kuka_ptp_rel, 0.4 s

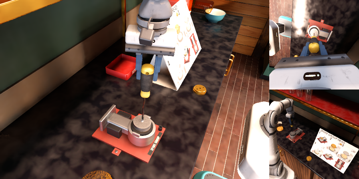R joints -29 12 97 1 69 98, 484 242 1191, 2 2 -100, 93 36 2, 31. Torso joints 547. Base. Camera 319 640 1506, 34 -68 -65, -88 -47 2

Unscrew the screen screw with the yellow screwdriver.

PTP_REL {A1 0.00, A2 0.28, A3 0.59, A4 0.01, A5 -0.85, A6 1.43}
GRIP(0.3)
